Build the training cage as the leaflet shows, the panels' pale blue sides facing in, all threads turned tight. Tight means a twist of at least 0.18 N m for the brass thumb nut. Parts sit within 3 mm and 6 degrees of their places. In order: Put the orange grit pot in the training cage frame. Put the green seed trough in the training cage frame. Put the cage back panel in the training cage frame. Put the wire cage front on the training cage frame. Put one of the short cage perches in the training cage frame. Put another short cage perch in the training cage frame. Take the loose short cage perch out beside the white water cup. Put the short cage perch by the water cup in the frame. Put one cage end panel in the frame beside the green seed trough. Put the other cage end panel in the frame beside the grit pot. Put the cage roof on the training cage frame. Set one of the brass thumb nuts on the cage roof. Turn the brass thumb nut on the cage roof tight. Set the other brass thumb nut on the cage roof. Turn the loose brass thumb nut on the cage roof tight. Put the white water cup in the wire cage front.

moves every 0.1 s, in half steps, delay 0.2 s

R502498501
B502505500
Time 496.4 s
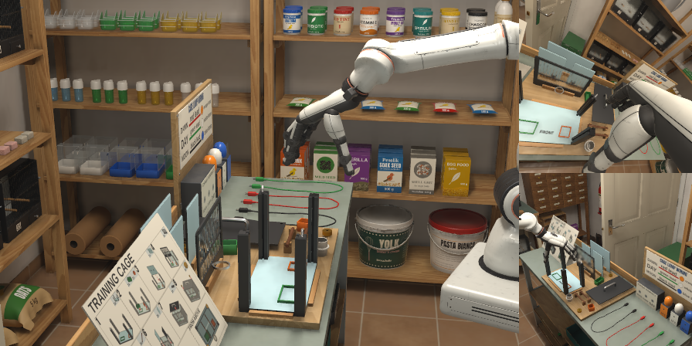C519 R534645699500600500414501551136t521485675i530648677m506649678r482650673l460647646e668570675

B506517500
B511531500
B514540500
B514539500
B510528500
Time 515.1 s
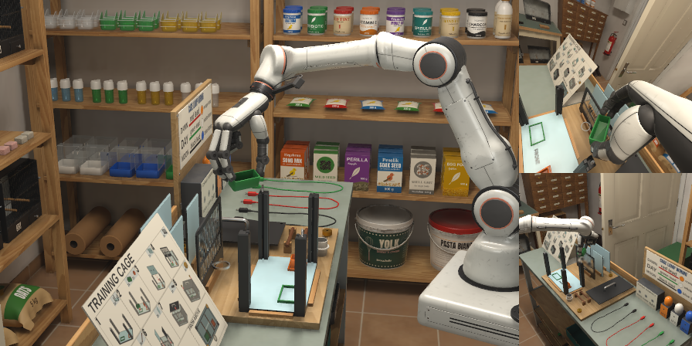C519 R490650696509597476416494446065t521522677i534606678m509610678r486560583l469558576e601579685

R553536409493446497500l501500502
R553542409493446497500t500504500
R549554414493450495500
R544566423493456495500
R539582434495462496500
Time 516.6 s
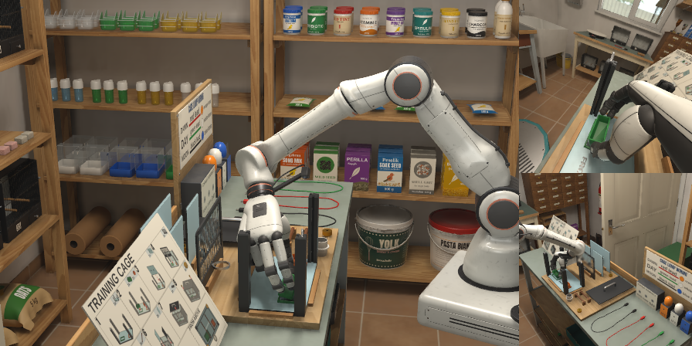C519 R515699655529594484482490402065t521521677i534607678m509609679r486557590l470556581e583589678

Rt500507500i500498500r500501497l500501497
Rm500495499r500500496l501501497
Rr500501496l501501497
Rt499504500m500496499
R504498501r500501500
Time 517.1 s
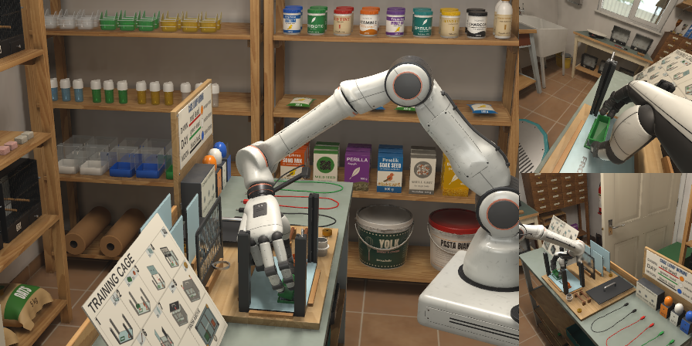C519 R514699655529594484482490402064t521522677i534605678m509609678r486558587l470557578e583589678

Rt499503499i500501500r500500502l500499501
Rt500503499m500497499l500499502
Rr499499503l500499503
Rt500503500
R504498500503498503500t500505500i500499500m500496500
R504498500506498507500t500506500i500498500r500501498l501500499
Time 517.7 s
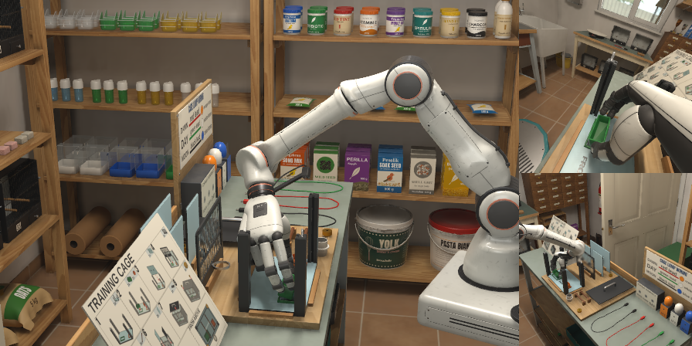C519 R515699656529594484482490402065t521521676i534606678m509609678r486558588l469556579e583589678

R505498498506498507500m500496499r500501497l501501497
R503502499502498505500r500501497
R503508499501498503500t500504500i500501500r500500499l500500499
R504510500t500503500m500496499r500500501l500500501
R504508500r500500502l501499502
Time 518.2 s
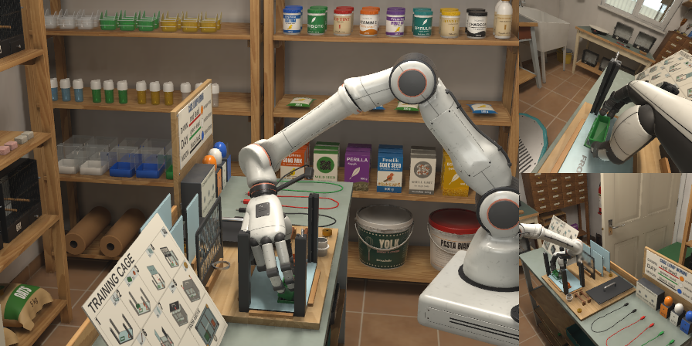C519 R515699655525596488484492402064t521522677i534604678m509609678r486559586l470557578e585587677

R504506501t500503500m500498500r500500502l501499502
Rr500499502l501499502
hold
Rt500504500m500497500
Rt500502500m500498500
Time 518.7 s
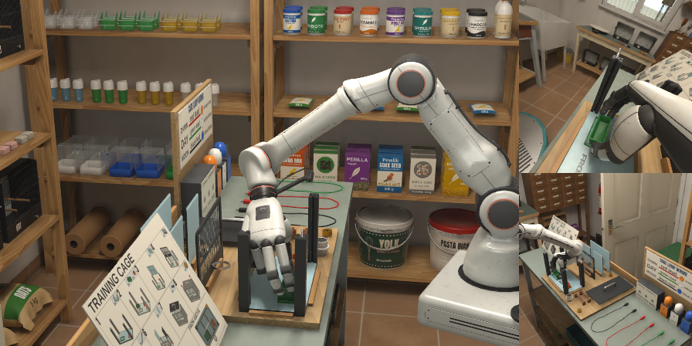C519 R515701655525596488484492402065t521521677i534606678m509609678r486558589l470556580e584588677

Rt500499500i500499500m500500499
R504500500i500501500m500501500r500500499l500500499
Rt500498500i500502500m500502500
Rt500498500i500503500m500503500
Rt500497500i500503500m500503500
R502498501t500495500i500509500m500506500r500500502l500500502
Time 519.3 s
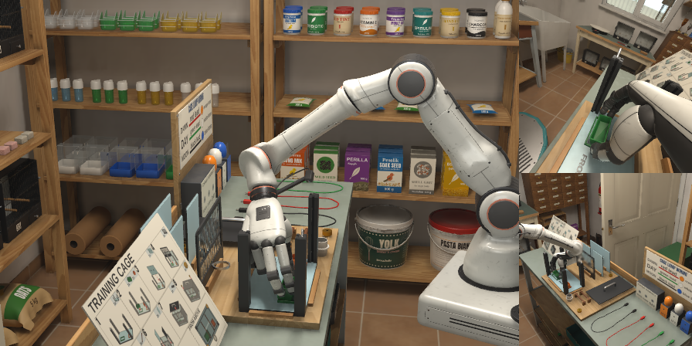C519 R515701655525596488484492402069t521519677i534608678m509611678r486557588l469556580e584588677

Rt501498500i500507500r500500503
Rr500500503l501500502
R502482501t500508500i499491500m500492500r500500504l501500503
R504456501t500513500i499488500m500488500
R504424501t500512500i500488500m500488500
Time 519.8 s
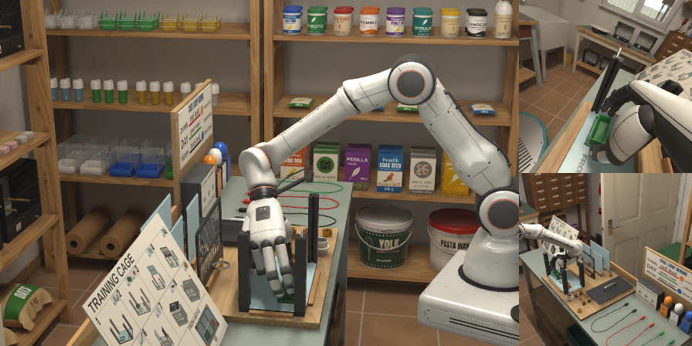C519 R515701655525596488484492402079t521516677i534616678m509617678r486557591l470555582e584588677

R504402501t500511500i500488500m500488500
R502390501t500510500i500487500m500487500
R500386500t500511500i500488500m500488500
R491388505500506500500t500510500i500494500m500494500
R476396512502516501500t500505500i500497500m500497500
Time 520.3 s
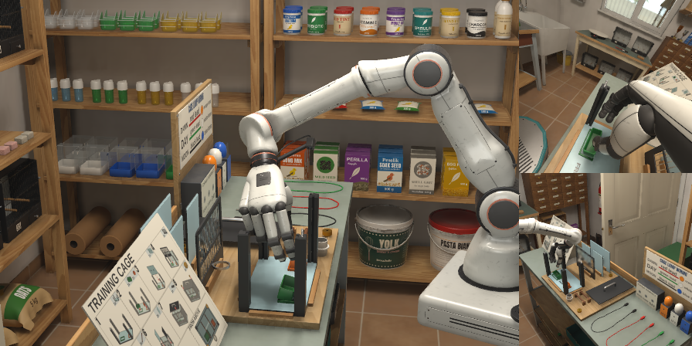C519 R515677656524596489484492402038t521535677i534594678m509595678r486557594l470555584e592582675

R452416522501532503500t500502499i500498499m500498499
R427454533502546505500t500502500i500499500m500499500
R408482541503556508500t500501500
R404498541504560510500i500501500
R404502541506562511500
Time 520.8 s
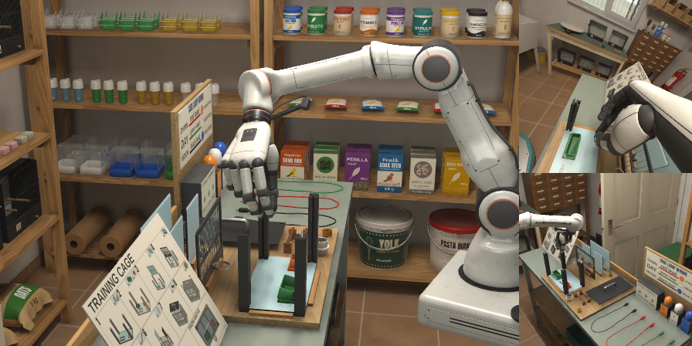C519 R501657661518597485458494410025t522543677i534589678m509590678r486557594l470555584e597579675

R404502541509560510500
R402502541511560511500
R400502540511562511500
R403502539511562511500
R406502536512558509500
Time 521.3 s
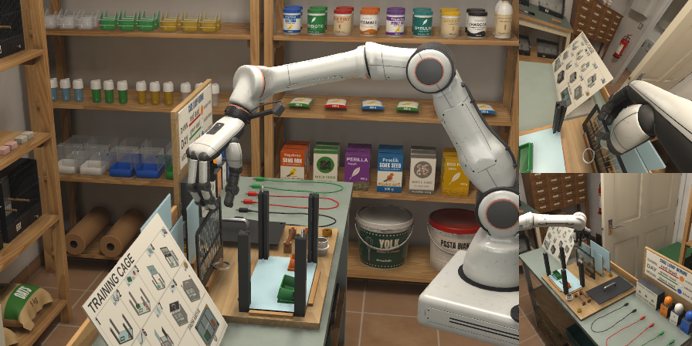C519 R473658672505599485416496446025t522543677i534590678m509590678r486557594l470555584e594581677

R407502534512556507500
R409502533513554505500
R414504532513552505500
R425512526510544506500
R440520521509536506500
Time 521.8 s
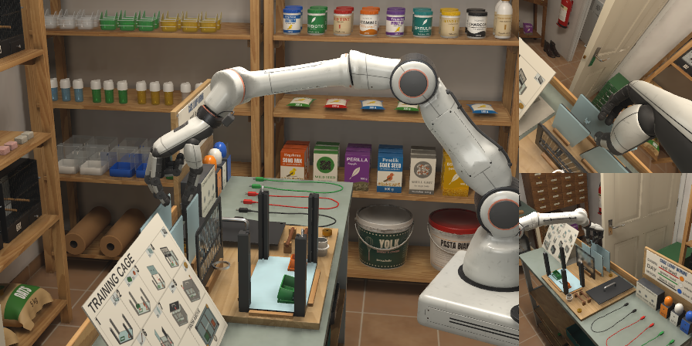C519 R447659682498600494400498496025t522543677i534590678m509590678r486557594l470555584e585587674

R470514512507520503500
R491504505
R502498501
R502500501501500503500
hold
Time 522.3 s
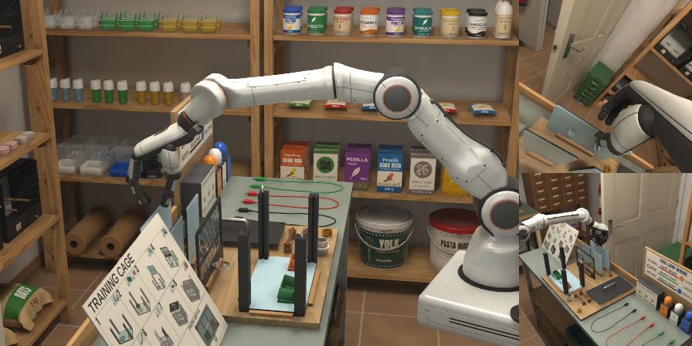C519 R436662686496600500402496517025t522543677i534590678m509590678r486557594l470555584e575595672

hold
R504510500
R504522500t500504500i500498500m500496500
R502528501t500506500i500495500m500494500
R504526501
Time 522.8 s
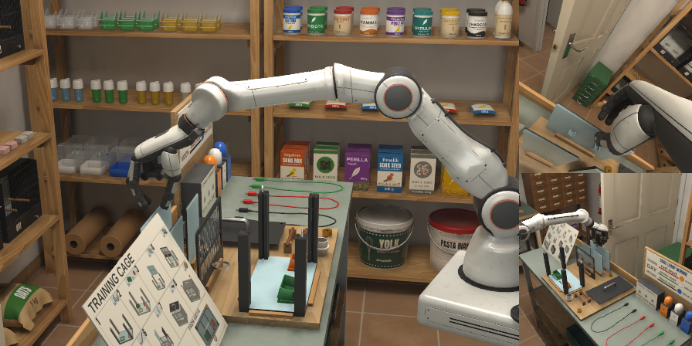C519 R436664686495600500402495517025t522543677i534590678m509590678r486557594l470555584e576594672

R504524501t500501499i500499500m500499499
R504520501t500506498i500498499m500497498r500500498l500500499
R504512501t499501500i500498500m500499500r499500500l500500501
Rt500504499m500498499r500500499l501500500
Rt501510497i499495498m499495498r500500496l501501497
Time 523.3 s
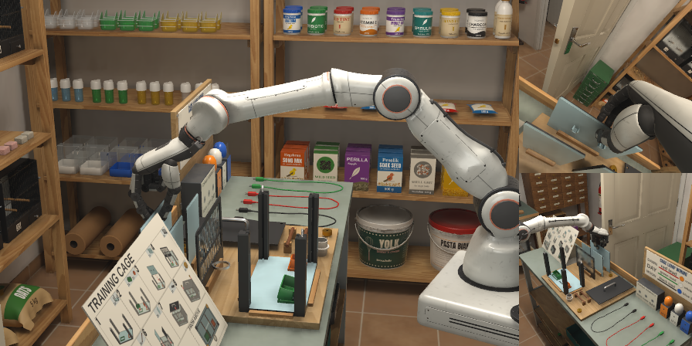C519 R436671686495600500402495517011t522551676i534585677m509583677r486557593l470555584e575595672

Rt500500501i500498500m500499501r500500501l501500500
Rt499499502i500497501m500498502r500500502l500500501
Rt499493501m500503501
Rt500496500i500495500
Ri500494500
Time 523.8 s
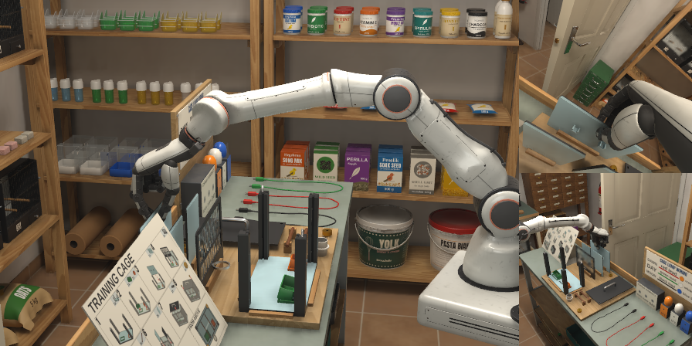C519 R436671686495600501402495517006t521553677i534581678m509580678r486557594l470556584e575595672

Ri500494500
Rt501514496i499494497m500493497r500500498l500500499
Rt500502500i500498499m500498500r500499500l501500500
Rt500498501m500497501
Ri499500500m500498502r500500501l500500501
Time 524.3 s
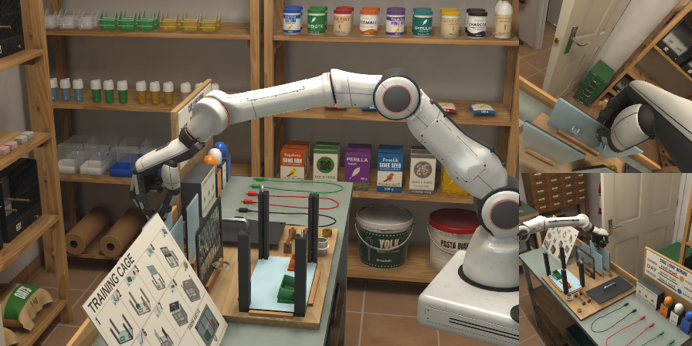C519 R436672686495600500402495517003t521553676i534575678m509580676r486557593l470556584e575595672

Ri500501500m500496500
Ri500501500m500495500
Rt501513497i499495499m500496498r500500499l501500499
Rt503528490i497487495m499490494r500500496l501500496
Rt500505499i500498499m500498499r500501500l501500500
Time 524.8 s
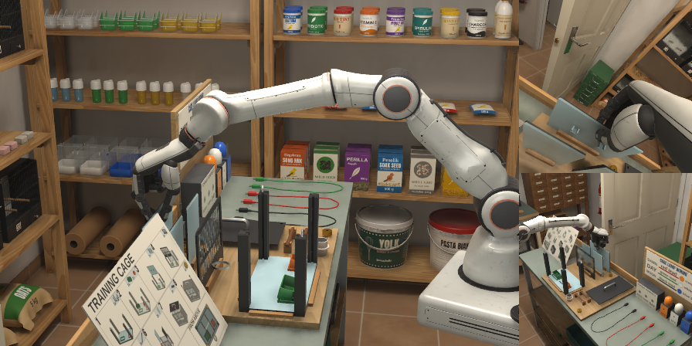C519 R436671686495600501402495517004t521550677i534575678m509575678r486557594l469556585e575595672

Rt502517494i498491496m499491496r500501498l500500499
Rt503531487i496484493m499484492r500501496l500501497
Rt505538483i495481491m498481490l501501496
Rr500500496l501501496
Rt504537483r499501496l501501497
Ri495481492r499501496l500501497
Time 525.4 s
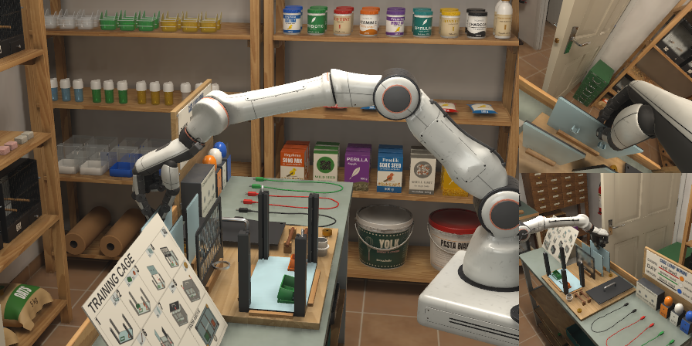C519 R436672686495600501402495517000t522554676i534574678m510574677r486558588l470557580e575595672

Rr500501496l500501497
hold
R503494499r500501496l500501497
R503486499
R504470500
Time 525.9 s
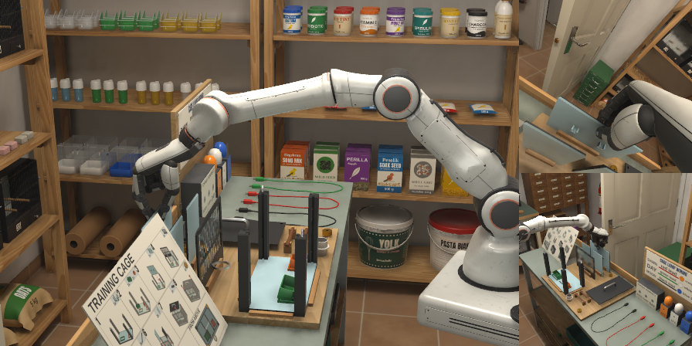C519 R436672686495600501402495517000t522554676i535573678m512574677r486559583l470558575e575595672

R508444501r499502499l500500499
R515418500
R522402498
R527396498
R527394496
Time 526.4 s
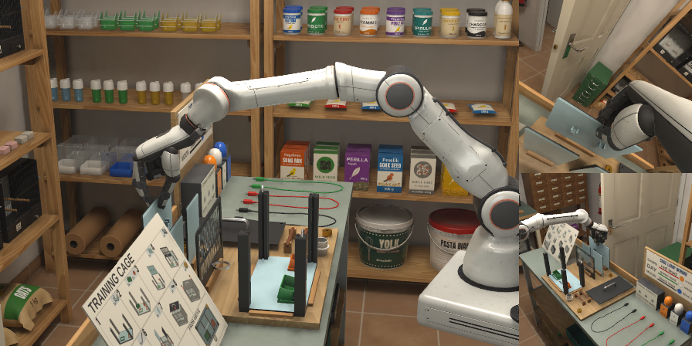C519 R437661686495600500402495517000t522554676i535573678m512574677r486560580l469559572e577593672

R526396495
R527394496
R536402497
R561422492
R587446487t505538483i494482492m495481489
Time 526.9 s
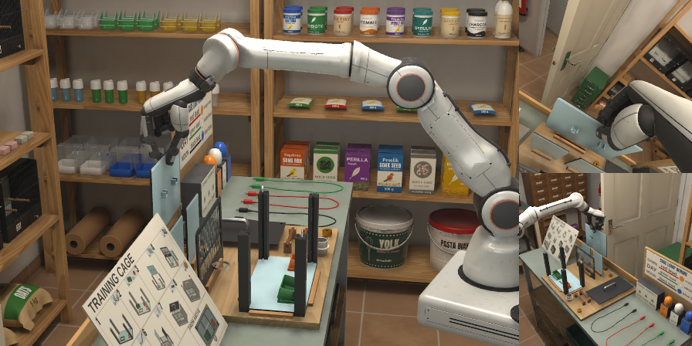C519 R444633684494600501402494517000t522554676i535573678m512574677r485561580l469559572e582588671

R604464483500500500500
R606476482
R606486482
R605490484
R605494484500500500500
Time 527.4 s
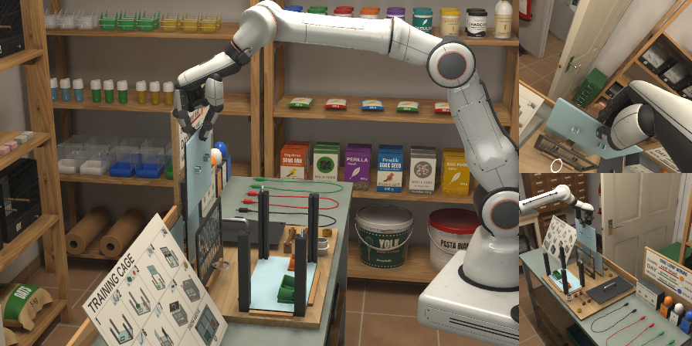C519 R466619681493600501402493517000t522554676i535573678m509574677r485561580l469559572e605575668

R604496483
R585504487
R557510493
R527514496
R509512499
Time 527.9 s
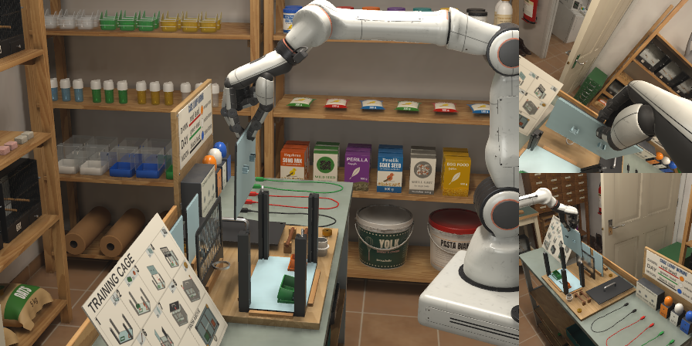C519 R493618676492600501402491517000t522554676i535573678m509574677r485561580l469559572e634569665

R502508501
hold
R502498501
hold
R502498501
